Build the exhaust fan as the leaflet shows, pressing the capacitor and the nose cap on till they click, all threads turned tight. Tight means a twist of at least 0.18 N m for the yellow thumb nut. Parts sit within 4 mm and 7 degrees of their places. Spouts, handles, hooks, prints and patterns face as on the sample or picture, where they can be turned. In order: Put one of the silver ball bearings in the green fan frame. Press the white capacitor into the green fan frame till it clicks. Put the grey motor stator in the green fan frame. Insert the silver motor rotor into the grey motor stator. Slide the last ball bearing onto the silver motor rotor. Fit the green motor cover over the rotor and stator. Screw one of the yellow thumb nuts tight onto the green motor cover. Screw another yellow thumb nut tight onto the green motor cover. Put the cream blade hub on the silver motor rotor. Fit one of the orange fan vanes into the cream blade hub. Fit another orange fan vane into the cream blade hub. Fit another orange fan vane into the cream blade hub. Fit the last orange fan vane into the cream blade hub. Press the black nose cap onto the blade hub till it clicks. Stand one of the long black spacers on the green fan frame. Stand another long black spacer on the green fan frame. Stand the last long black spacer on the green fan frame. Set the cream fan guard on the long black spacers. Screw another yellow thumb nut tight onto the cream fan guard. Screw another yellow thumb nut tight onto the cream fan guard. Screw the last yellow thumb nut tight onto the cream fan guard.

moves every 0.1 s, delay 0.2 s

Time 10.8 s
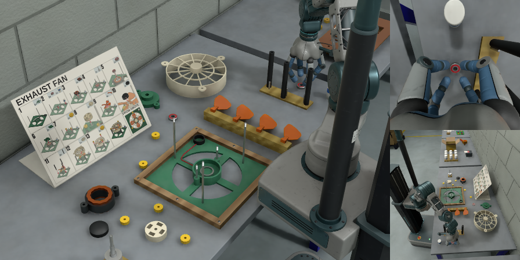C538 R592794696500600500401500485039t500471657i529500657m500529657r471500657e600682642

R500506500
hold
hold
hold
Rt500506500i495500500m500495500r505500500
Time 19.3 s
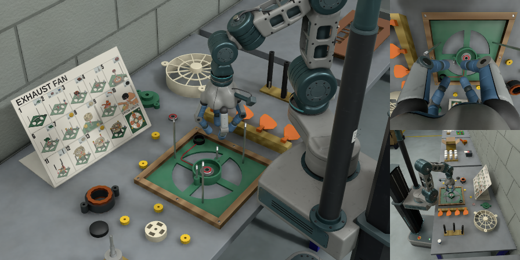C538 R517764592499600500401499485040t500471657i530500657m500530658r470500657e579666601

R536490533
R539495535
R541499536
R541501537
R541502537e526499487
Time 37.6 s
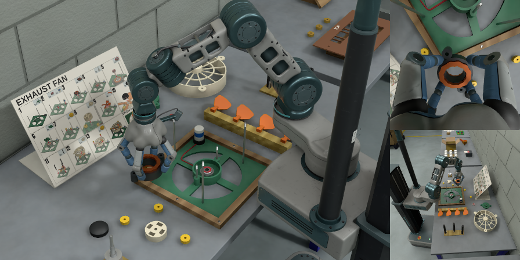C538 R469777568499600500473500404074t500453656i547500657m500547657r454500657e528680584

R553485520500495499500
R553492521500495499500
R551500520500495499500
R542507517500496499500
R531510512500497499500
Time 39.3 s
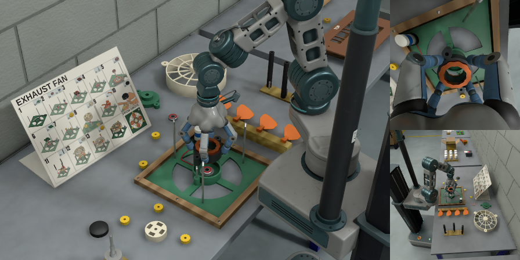C538 R507777583500600500483500401074t500453656i547500657m500547657r454500657e563668597

hold
hold
hold
R500501499
R500504499
R501506500
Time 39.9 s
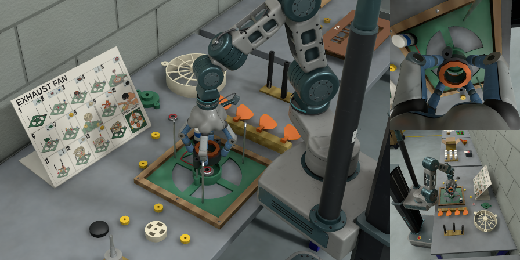C538 R507779583500600500483500402074t500453656i547500657m500547657r454500657e561668596

R501506500e498504500
R500504500e498503500
Re499501500
hold
hold
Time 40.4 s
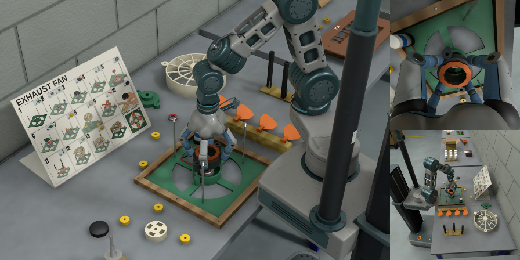C538 R507783583500600500483500402074t500454656i547500657m500547657r454500657e560670596

R501509500
R501519500t500522493m500463485
R500519500
R500512500
R500505500
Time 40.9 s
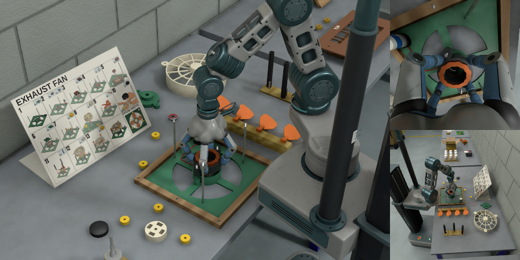C538 R507788583500600500483500401074t500453656i547500657m500547657r454500657e557670595

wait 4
R500500500t500512498i481500495m500481495r519500495
R500500500500499500500t500501500i501500500m500499500r501500500
Rt500498500i502500500m500502500r498500500
Rt500496500i504500500m500504500r496500500
Rt500494500i505500500m500506500r494500500
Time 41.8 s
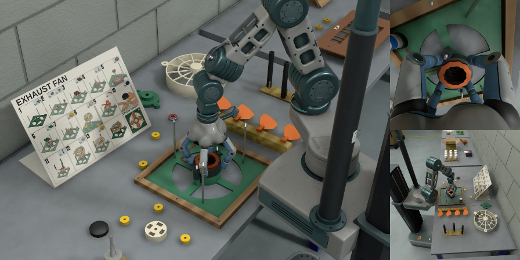C538 R507790583500600500483500401077t500452657i549500657m500548657r452500657e554671595

Rt500494500i506500500m500506500r494500500
Rt500497500i504500500m500504500r496500500
Ri501500500
R500494500t500500501
R500484500
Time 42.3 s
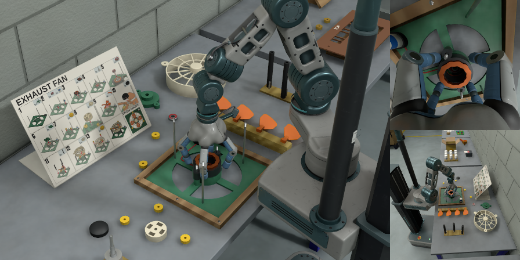C538 R507790583500600500484500401090t500445657i554500657m500554657r446500657e554671595

R498473497t500512500i488500500m500488500r512500500
R494465491t500512500
R489460485t500512500i488500500m500488500r512500500
R486456481t500512500i488500500m500488500r512500500
R484458477t500512500i488500500m500489500r512500500
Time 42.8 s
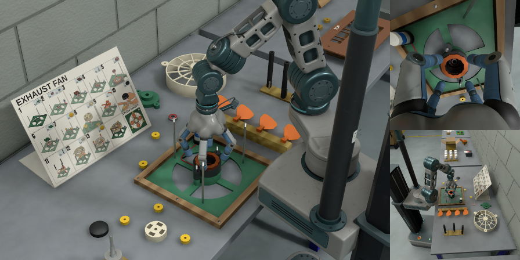C538 R506780581500600500484500401074t500454657i547500657m500547657r453500657e560669596

R481466473t500512500i488500500m500489500r512500500
R477473467t500512500i488500500m500488500r512500500
R473478462t500510500i488500500m500488500r512500500
R471484459t500505500i495500500m500490500r505500500
R471494459t500503500i495500500m500495500r505500500
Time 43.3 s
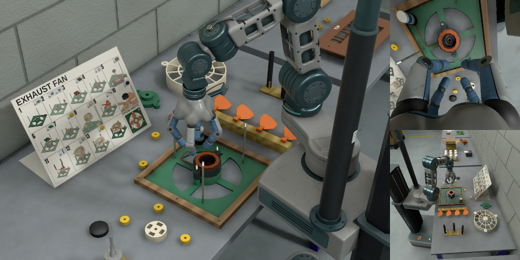C538 R497760568500600500484500401040t500472658i530500658m500531657r470500657e559668593

R471502458t500503499i496500499m500497499r504500499
R469507457t500508497i487500495m500490495r512500495e464514473
R469508455t500503499i495500498m500495498r505500498e464518471
R469509456t500498501i502500501m500501501r498500501e465517469
R469509455r495500503
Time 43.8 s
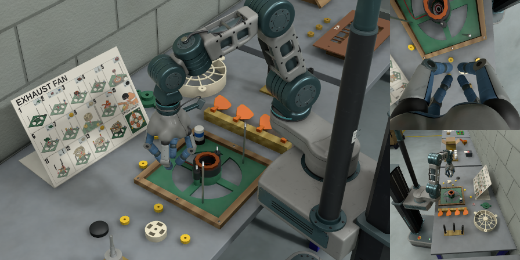C538 R480758544501600500483500401016t500482656i517500655m500518655r483500655e537674577

R468508455i504500502
R469508456m500502501
R469508456
R469508455
R469508455
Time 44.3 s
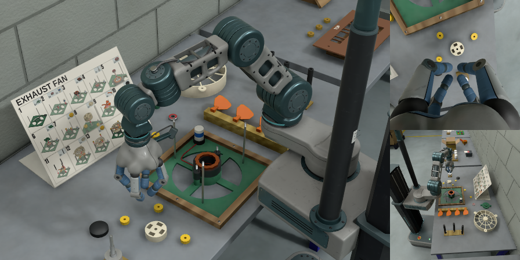C538 R463762520501600500484500401023t500479657i521500657m500521657r479500658e519684558

R472509461
R478511470
R487509482
R495504493
hold
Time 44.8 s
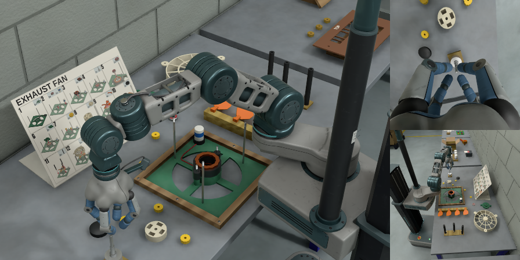C538 R450767501501600500484500401023t500479657i521500657m500521657r479500658e507693543

hold
hold
hold
R500510500
R499522500
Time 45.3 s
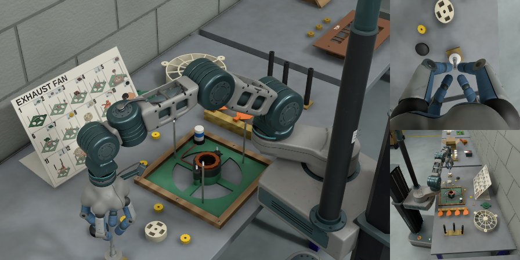C538 R449768499500600500484500401023t500479657i521500657m500521657r479500658e506695541

R499529500
R500529500
R500525501
R500519501
R500510500
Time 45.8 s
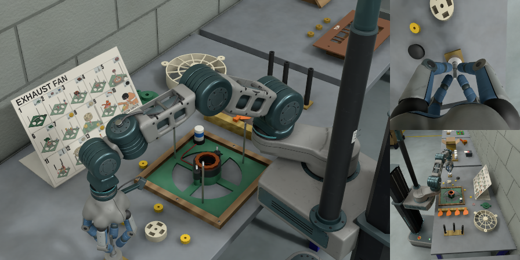C538 R448780499500600500484500401023t500479657i521500657m500521657r479500658e505698541

hold
hold
hold
Rt500505500i496500500m500496500r505500500
hold
Rt500505500i495500500m500496500r506500500
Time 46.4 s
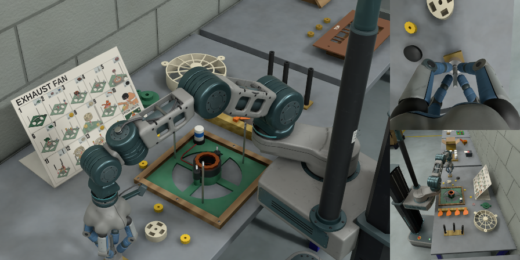C538 R448784499500600500484500401023t500479657i521500657m500521657r479500658e504700540

Rt500505500i495500500m500495500r506500500
Rt500505500i495500500r506500500
Rt500505500i495500500m500495500r506500500
Rt500500499i500500499m500495500r501500500
Rt500504498i494500497m500495498r507500497
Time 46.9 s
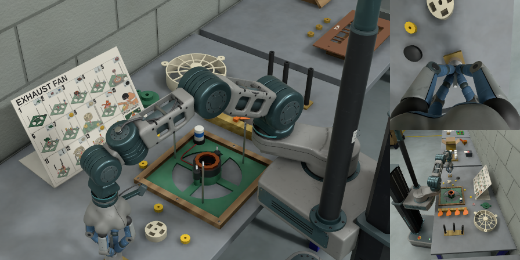C538 R448784499500600500484500401009t500487658i514500658m500514658r487500659e504700540

R500501500t500512493i483500490m500485490r518500489
Rt500519489i473500483m500475483r528500481
Rt500520488i471500481m500473481r530500479
Rr529500480
hold
Rt500518489
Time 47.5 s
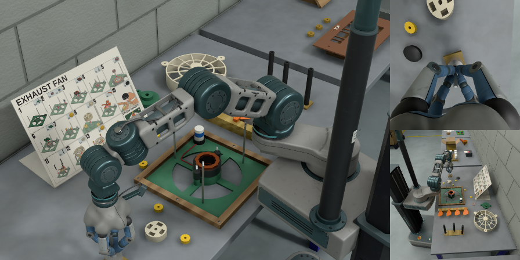C538 R448784499500600500484500401005t500488657i513500657m500512657r489500657e504700540

hold
R500498501e501503503
R502489502
R505480506
R513477518500498500500
R522479532500496500500
R528481542500496500500
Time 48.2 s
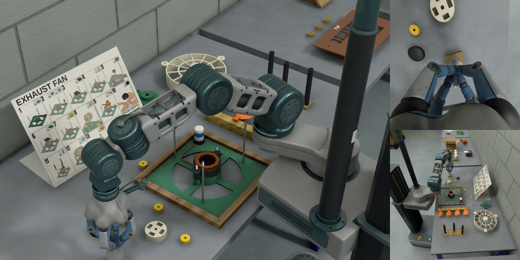C538 R450779501500600500484500401005t500488657i513500657m500512657r489500657e506699542

R531485545500496500500
R532488544500495499500
R532489544500495499500
R532489545500495499500
R532489545501495499500
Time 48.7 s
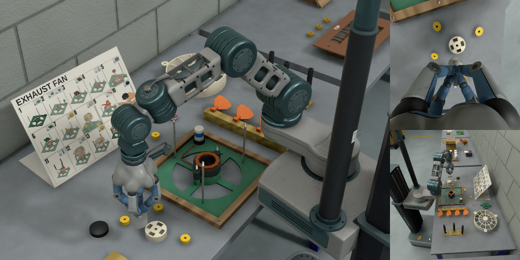C538 R465771523499600499492499400005t500488657i513500657m500512657r489500657e520685560

R532489545501495499500
R532490544500495499500
R532490545500495499500
R531489545500495499500
R531489544501495500500
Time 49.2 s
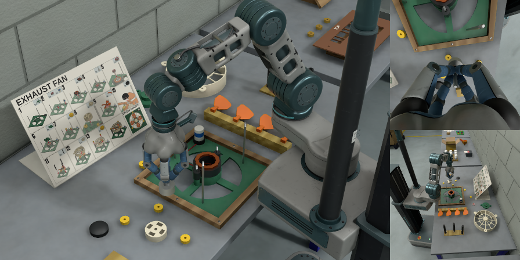C538 R483766549500600500502500400005t500488657i513500657m500512657r489500657e542673582

R532490544501495500500
R532491544500496499500
R530494543500496499500
R525506537501496499500
R521519530501496499500
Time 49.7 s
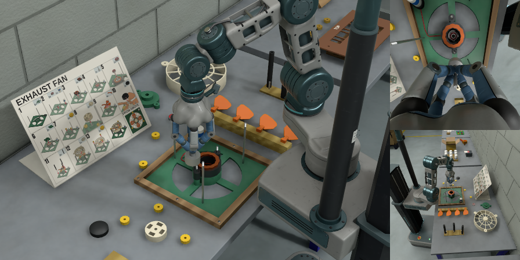C538 R498762570499600499510499400005t500488657i513500657m500512657r489500657e559668593

R515526522
R510525515500499500500
R505515507
R502504502
hold
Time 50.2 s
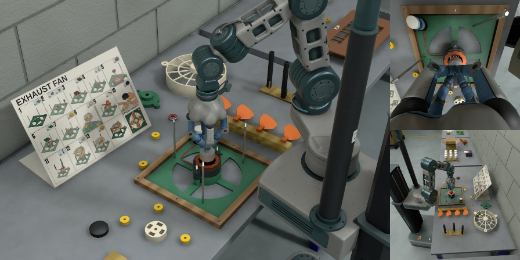C538 R507772583500600500515500401005t500488657i513500657m500512657r489500657e566667598

hold
hold
R499502499
R499507499
R499511500
R500513500
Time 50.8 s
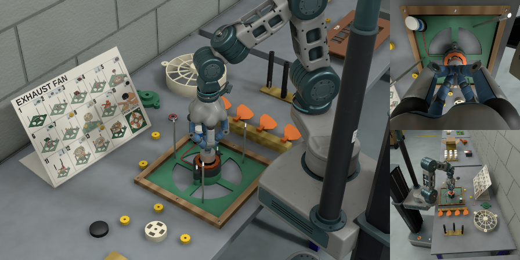C538 R507774583500600500515500401005t500488657i513500657m500512657r489500657e565668597

R501511500
R501509500t500518490i471499481m501473482r529499480
R500504500
Ri471499481m501473482r529499480
Ri472499481m501473482r529499480
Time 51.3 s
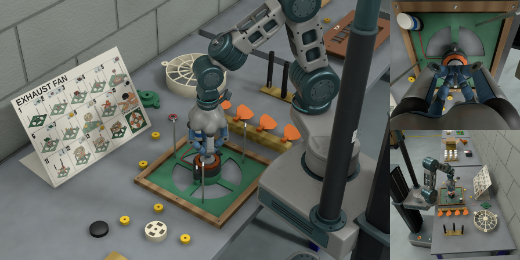C538 R507780583500600500515500401005t500488657i513500657m500512657r489500657e561669596

Ri472499481m501473482r529499480
R500500500t500521487i467499476m501469477r533499475
R500503500t500527481i459499466m501461467r541499464
R500506500t500528480i458499464m501460465r542499462
R501509501i458499464m501460465r542499462e495505498
R501511501i458499464m501460465r542499462e496505499
R502513500i458499464m501460465r542499462e493505498
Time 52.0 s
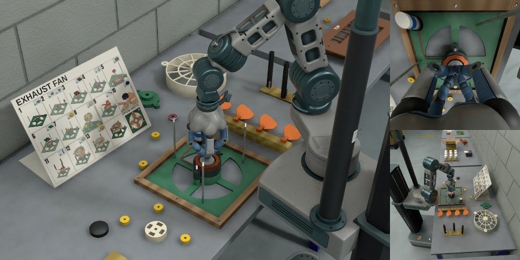C538 R507781583500600500515500401004t500489656i513500657m500512656r490500657e560669596

R501515500t500529479r542500463e492504498
Re492504498
hold
hold
hold
